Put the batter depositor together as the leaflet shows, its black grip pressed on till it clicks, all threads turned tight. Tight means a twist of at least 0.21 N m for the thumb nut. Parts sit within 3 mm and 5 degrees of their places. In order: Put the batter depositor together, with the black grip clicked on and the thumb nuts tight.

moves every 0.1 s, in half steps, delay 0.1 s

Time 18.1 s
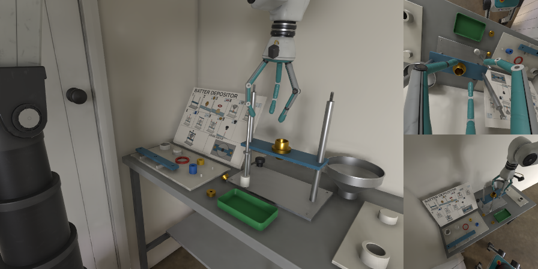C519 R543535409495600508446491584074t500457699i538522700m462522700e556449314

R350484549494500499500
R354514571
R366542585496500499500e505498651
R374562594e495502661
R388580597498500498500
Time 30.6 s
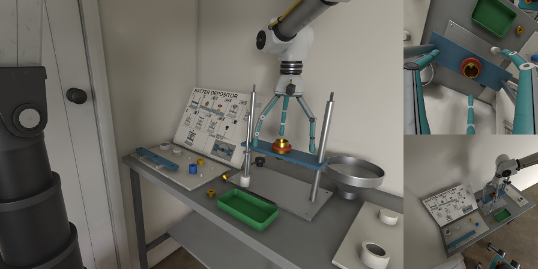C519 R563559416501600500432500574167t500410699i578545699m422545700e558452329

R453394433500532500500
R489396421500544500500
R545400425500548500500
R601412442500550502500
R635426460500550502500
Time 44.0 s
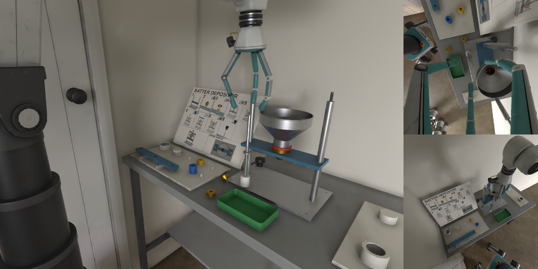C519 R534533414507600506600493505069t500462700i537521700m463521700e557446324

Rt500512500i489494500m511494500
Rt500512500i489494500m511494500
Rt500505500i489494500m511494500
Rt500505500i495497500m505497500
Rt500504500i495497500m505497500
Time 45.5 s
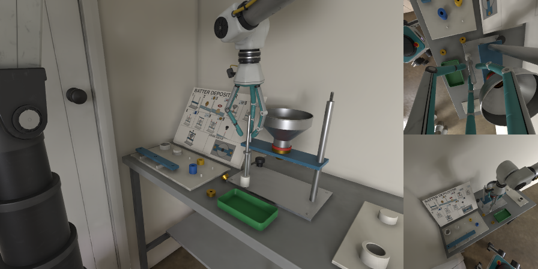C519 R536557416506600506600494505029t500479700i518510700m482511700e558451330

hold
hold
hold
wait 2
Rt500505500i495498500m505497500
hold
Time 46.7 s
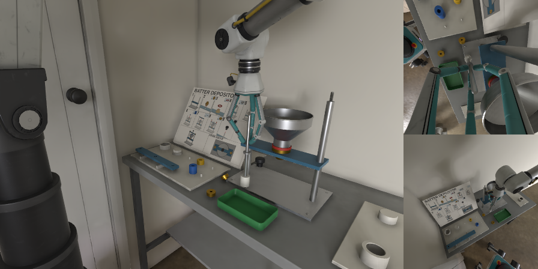C519 R536560416506600507600494505010t500489700i510506700m490506700e558452331

Rt500501500i495497500m501499500
Rt500503499i497498499m504498498
Rt500507497i492496496m509495496
Rt500506498i494497497m508496497
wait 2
Rm507495497
hold
R496494499
R496484497
R496468497
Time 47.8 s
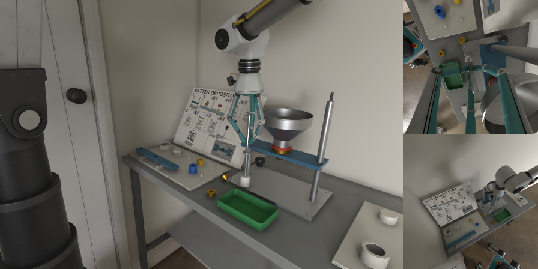C519 R536560416506600506600494505006t500490700i508505700m491505700e558452331

R495446495
R493424491
R491400484
R492378478t500506498i493496497m509495497
R491364472i492495496m510495496
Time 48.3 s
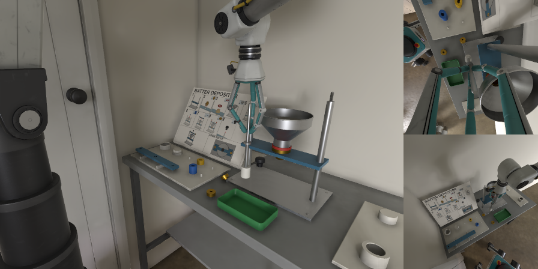C519 R535547414506600507600494505006t500490700i508505700m491505700e557449324

R491356470t500507497e493472448
R491354468
R491352468m509494496
R493354468t500506498
R497354469
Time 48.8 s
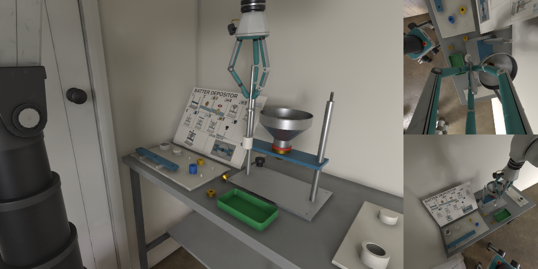C519 R534518409506600507600493505006t500491699i508504699m492505700e556444315

R518360479
R547374496
R579400515
R604430534
R618466544e503484529
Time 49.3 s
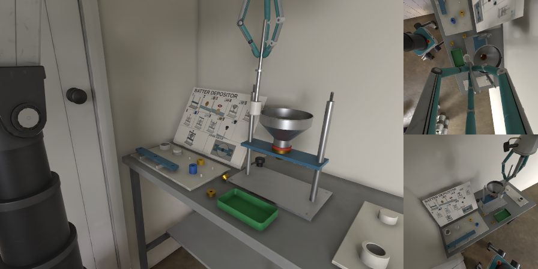C519 R542494407506600507600494505006t500491699i508504699m492505700e556441315

R620498549e503486529
R597538541
R561582525
R525606510i491496497
R506608501
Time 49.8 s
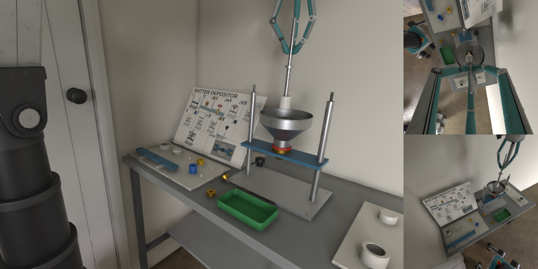C519 R562499415505600506600495505006t500491699i508504699m492505700e557440320

R498590498
R496568497
R496544499
hold
hold
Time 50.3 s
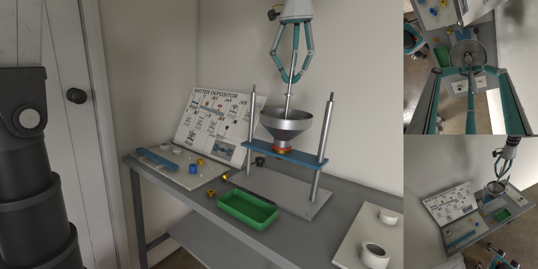C519 R563516416506600506600494505006t500491699i508504699m492505700e557444319

hold
hold
R496496497
hold
hold
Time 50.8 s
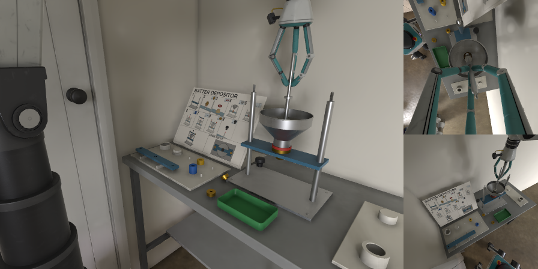C519 R563516416506600507600494505006t500491699i508504699m492505700e557444319

hold
R494496497
hold
hold
hold
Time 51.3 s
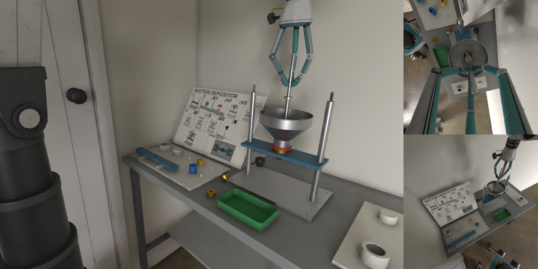C519 R563516415506600507600494505006t500491699i508504699m492505700e557444318

hold
R496498501
R495502503498500500500
R495506503
R495508503
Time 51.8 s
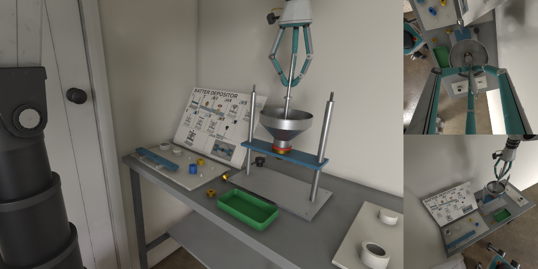C519 R562517416506600506600494505006t500491699i508504699m492505700e557444319

R496508501
R496508499
R496510499i490497496m508493496
R496510499
R496510497
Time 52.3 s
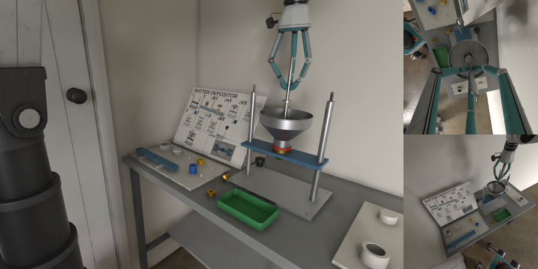C519 R562520416506600506600494505006t500491699i508505699m492504700e557444320

R496510497
R496510497i493494497m510495496
R496510499
R496510499
R496510499
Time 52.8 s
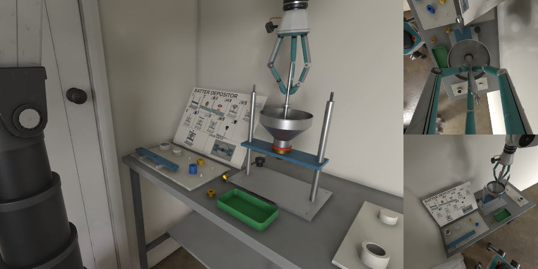C519 R562522416506600506600494505006t500491699i507505699m491504700e557445320

R498510500
R498510500
R498510500m511495496
R496512497
R496510497
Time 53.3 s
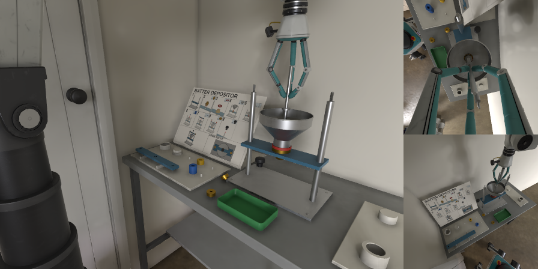C519 R562525416506600506600494505006t500491699i507505699m491504700e557446320

R496510497
R496510499
R496510499
R496510499
R496510499
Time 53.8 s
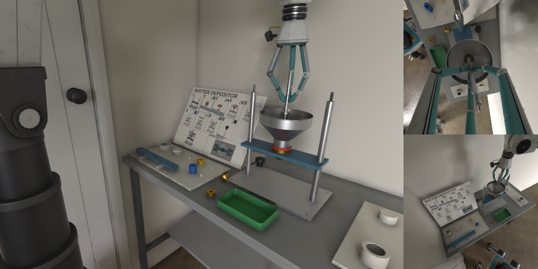C519 R562528416506600506600494505006t500491699i507505699m492504700e557446320

R496510499
R496510499
R498508500i492493496m511496496
hold
hold
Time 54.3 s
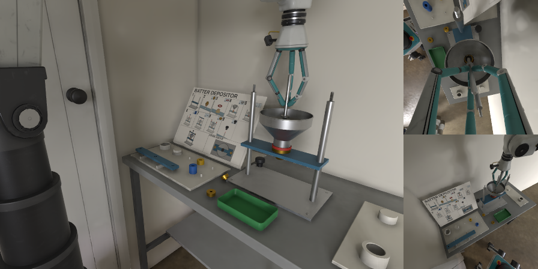C519 R562531416506600506600494505006t500491699i508504699m492505700e557447321

R496498497
Ri491496496m510494496
hold
Rt500504499i493497498m507495497
Rt500501499i498499499m502498499
Rt500499500i501500500m499500500
Rt500499500m499501500
Rt500498500i501501500m498501500
Rt500498500i502501500m498501500
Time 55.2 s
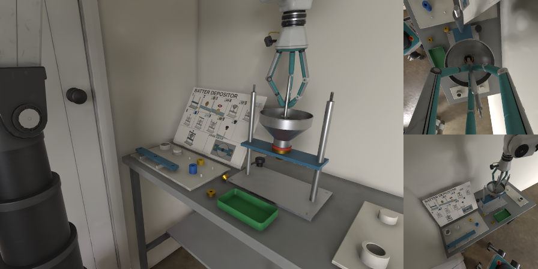C519 R562531416506600506600494505010t500488699i510505699m491506700e557447320

Rt500494500i505503500m495503500
Rt500489500i509506500m490505500
Rt500485500i513508500m486507500
Ri510507500
hold
hold
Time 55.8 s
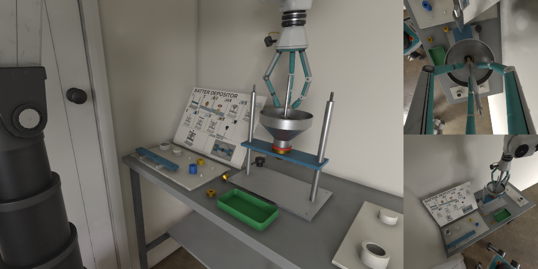C519 R562531416506600506600494505043t500472699i524513699m476514700e557447320

R496496499
R496488499
R496476499
R496450499
R498424500e497482493
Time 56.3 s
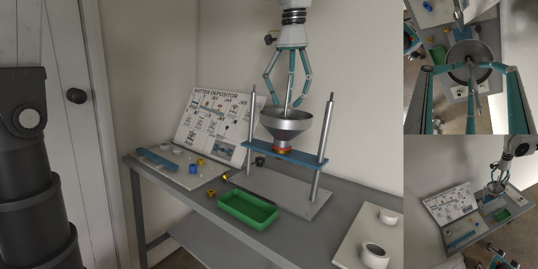C519 R562528416506600506600494505045t500471699i525514699m475514700e557446320

R498394500e498474498
R490376500
R461388503498496500500
R426418508496490501500
R394468512496486501500
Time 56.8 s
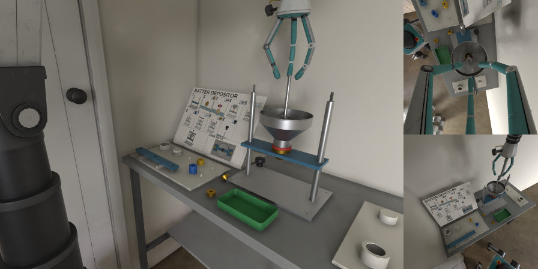C519 R558508416506600506600494507045t500471699i525514699m475514700e557441321

R379512518496482501500
R377554520496480501500
R383580521496480501500
R393598522497480504500e501510553
R401606524497480504500
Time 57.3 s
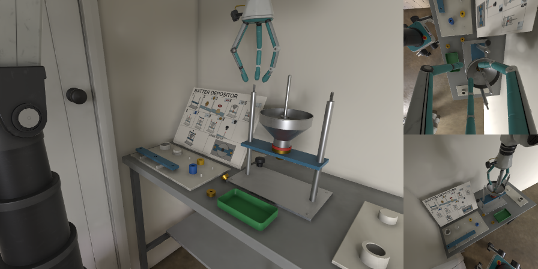C519 R535518421505600503598494520045t500471699i525514699m475514700e558441331

R407610523497478504500
R411614523498478502500
R413618524498478502500
R414618526500480502500
R416618528499480504500
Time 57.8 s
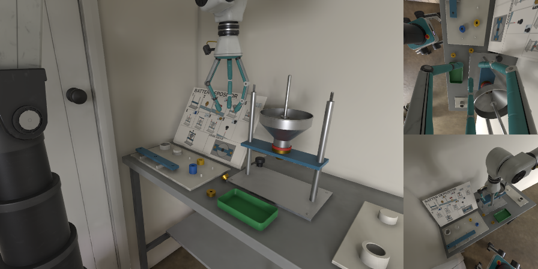C519 R517541426503600501594496534045t500471699i525514699m475514700e557447347

R418618531499478504500e481546586
R419618535499478504500e477546587
R421618537500478502500
R420620539500480502500
R425618538500480502500
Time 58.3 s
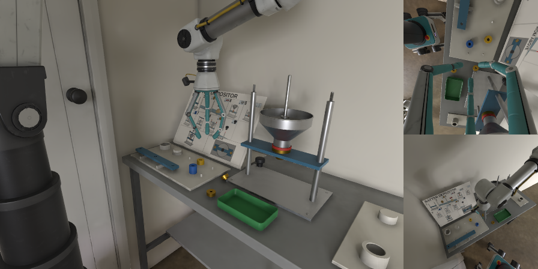C519 R501566433502600500588499548045t500471699i525514699m475514700e551457366

R435606534500484502500
R451590526e467552553
R469570517e476538532
R483552507
R491532503
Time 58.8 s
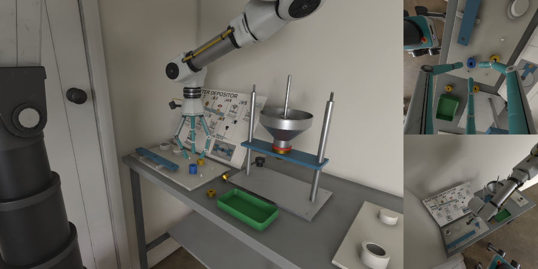C519 R492584438501600499584500554045t500471699i525514699m475514700e544467378

hold
hold
hold
hold
R498518500502500502500
R498536500
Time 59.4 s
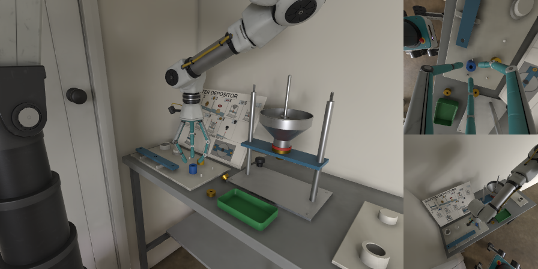C519 R492586438500600500584500554045t500471699i525514699m475514700e544469378

R498548498
R498544500
R496530497
hold
hold
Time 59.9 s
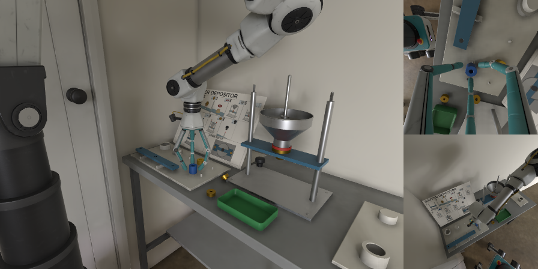C519 R492594438499600500584501554045t500471699i525514699m475514700e542474378

hold
R498498500
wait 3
R498498500
hold
hold
R498498500t500505500i495497500m505497500
Rt500510500i491495500m510494500
Rt500511500i490494500m511494500
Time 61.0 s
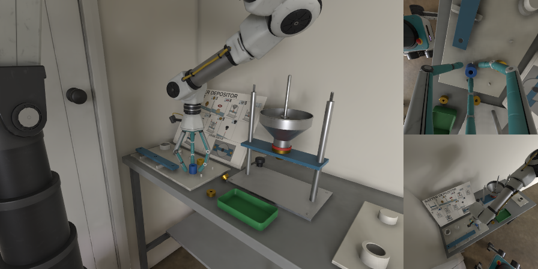C519 R492595438499600500584500554039t500474699i522513699m478513700e542474378

Rt500502500i497498499m504498499
Rt500504498i493496497m509495496
Rt500509496i488493495m514492494
Ri487493496
hold
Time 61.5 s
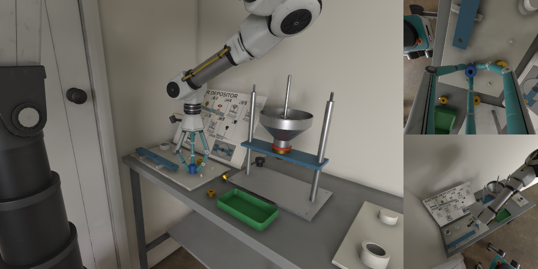C519 R492595438499600500584500554025t500481698i516509698m483509699e542474378

hold
R498496500t500507498
hold
R498492500
R498484500
R498470500e509480495
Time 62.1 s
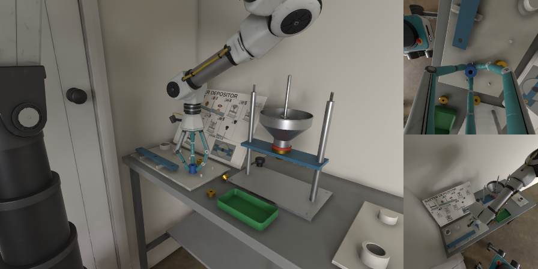C519 R492594438499600500584500554025t500481698i516509699m483509699e542474378

R503450496e516468489
R514428492e524452480
R531408487
R546390479
R559380476
